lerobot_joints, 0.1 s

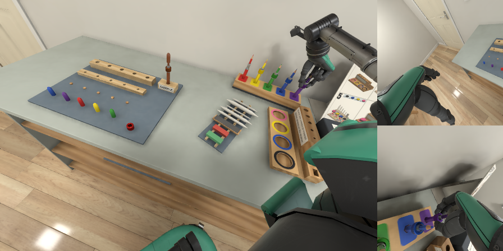R joints 92 90 -75 66 51 -95 78, 344 -770 913, -13 5 -99, -31 -95 -1, 14, tips 12 32 124, 24 59 125, 6 62 125, -10 42 56, -22 42 51. L joints 147 49 -79 82 84 -114 45, 485 287 1289, 0 0 -100, -95 -30 0, 96, tips 15 12 123, 21 -106 124, 4 -106 125, -13 -107 122, -28 -104 102. Torso joints 175. Base. Head -32 39. Camera 164 -46 1214, 50 -42 -76, -52 -84 11
{"right_j1.pos": 91.6, "right_j2.pos": 90.2, "right_j3.pos": -74.8, "right_j4.pos": 65.8, "right_j5.pos": 50.9, "right_j6.pos": -95.4, "right_j7.pos": 77.7, "right_grip.pos": 14, "right_thumb_x.pos": 12.1, "right_thumb_y.pos": 32.0, "right_thumb_z.pos": 123.5, "right_index_x.pos": 23.7, "right_index_y.pos": 59.1, "right_index_z.pos": 124.5, "right_middle_x.pos": 6.1, "right_middle_y.pos": 62.0, "right_middle_z.pos": 125.2, "right_ring_x.pos": -10.4, "right_ring_y.pos": 42.4, "right_ring_z.pos": 56.1, "right_little_x.pos": -21.7, "right_little_y.pos": 41.6, "right_little_z.pos": 51.2, "left_j1.pos": 147.0, "left_j2.pos": 48.8, "left_j3.pos": -79.0, "left_j4.pos": 82.0, "left_j5.pos": 84.2, "left_j6.pos": -113.9, "left_j7.pos": 45.0, "left_grip.pos": 100, "left_thumb_x.pos": 15.1, "left_thumb_y.pos": 12.0, "left_thumb_z.pos": 123.1, "left_index_x.pos": 21.1, "left_index_y.pos": -105.7, "left_index_z.pos": 124.2, "left_middle_x.pos": 4.0, "left_middle_y.pos": -106.2, "left_middle_z.pos": 125.3, "left_ring_x.pos": -12.5, "left_ring_y.pos": -106.9, "left_ring_z.pos": 121.5, "left_little_x.pos": -28.1, "left_little_y.pos": -104.4, "left_little_z.pos": 102.2, "t1.pos": 174.6, "forward.pos": 0.0, "left.pos": 0.0, "turn_left.pos": 0.0, "pan.pos": -32.4, "tilt.pos": 39.1}

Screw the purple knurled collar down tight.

{"right_j1.pos": 90.1, "right_j2.pos": 96.8, "right_j3.pos": -75.3, "right_j4.pos": 74.1, "right_j5.pos": 54.0, "right_j6.pos": -86.6, "right_j7.pos": 68.1, "right_grip.pos": 1, "right_thumb_x.pos": 22.2, "right_thumb_y.pos": 49.0, "right_thumb_z.pos": 117.5, "right_index_x.pos": 21.8, "right_index_y.pos": 52.5, "right_index_z.pos": 122.3, "right_middle_x.pos": 5.9, "right_middle_y.pos": 51.2, "right_middle_z.pos": 120.6, "right_ring_x.pos": -10.6, "right_ring_y.pos": 42.8, "right_ring_z.pos": 55.9, "right_little_x.pos": -21.3, "right_little_y.pos": 41.5, "right_little_z.pos": 51.2, "left_j1.pos": 147.1, "left_j2.pos": 48.8, "left_j3.pos": -79.0, "left_j4.pos": 82.1, "left_j5.pos": 84.2, "left_j6.pos": -114.0, "left_j7.pos": 45.1, "left_grip.pos": 100, "left_thumb_x.pos": 15.0, "left_thumb_y.pos": 12.0, "left_thumb_z.pos": 123.1, "left_index_x.pos": 21.1, "left_index_y.pos": -105.7, "left_index_z.pos": 124.2, "left_middle_x.pos": 4.0, "left_middle_y.pos": -106.2, "left_middle_z.pos": 125.3, "left_ring_x.pos": -12.5, "left_ring_y.pos": -106.9, "left_ring_z.pos": 121.5, "left_little_x.pos": -28.1, "left_little_y.pos": -104.4, "left_little_z.pos": 102.2, "t1.pos": 174.6, "forward.pos": 0.0, "left.pos": 0.0, "turn_left.pos": 0.0, "pan.pos": -32.4, "tilt.pos": 39.0}
